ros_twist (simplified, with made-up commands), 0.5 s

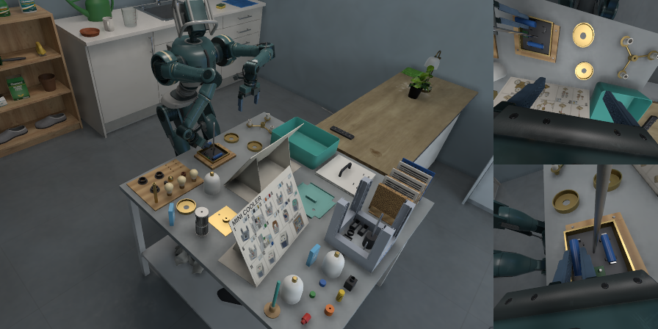R 375 -210 68, -1 71 -70, 100 0 -1, 17. L 477 -7 284, 0 0 -100, 0 100 0, 110. Base. Camera 1523 -1225 1193, -50 59 -63, 72 68 8

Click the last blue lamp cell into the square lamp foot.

right_twist: {linear: {x: 0.001, y: 0.010, z: 0.000}, angular: {x: 0.00, y: 0.00, z: 0.00}}
right_gripper: {position: 0.000}
left_twist: {linear: {x: 0.000, y: 0.000, z: 0.000}, angular: {x: 0.00, y: 0.00, z: 0.00}}
left_gripper: {position: 0.110}
cmd_vel: {linear: {x: 0.000, y: 0.000}, angular: {z: 0.000}}
